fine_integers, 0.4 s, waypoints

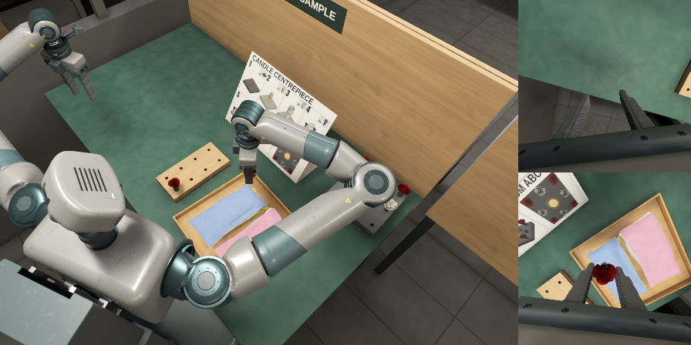R 446 -166 177, 0 0 -100, -94 -34 0, 43. L 487 472 238, 0 0 -100, 0 -100 0, 61. Base. Camera -76 -408 1078, 50 20 -84, 39 -92 1
44635,-16573,17724,-25727,17976,18,4340,48732,47195,23846,31414,23,2,6117,0,0,0

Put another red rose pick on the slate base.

45281,-32928,17751,-25751,18019,-32,4080,48727,47186,23846,31425,24,1,6117,11,2,-3
